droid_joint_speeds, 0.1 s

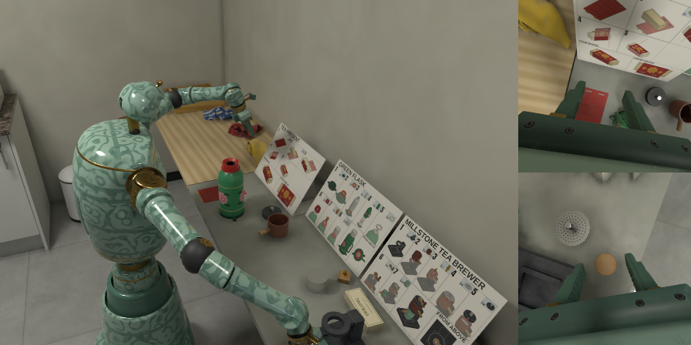R joints 83 80 -108 50 -98 47 23, 398 -790 831, 22 -37 -90, -86 -51 0, 61. L joints 107 45 -84 89 -134 105 14, 612 272 1073, 37 2 -93, 6 -100 0, 58. Torso joints 295. Base. Camera -27 -1382 1908, 33 79 -51, 92 -38 1

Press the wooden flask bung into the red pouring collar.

[-0.15, -0.10, 0.01, -0.16, 0.19, -0.11, -0.06, 0.44, 0.00, -0.01, 0.00, -0.01, 0.00, 0.00, 0.00, 0.47, 0.000, 0.000, 0.000, 0.00]
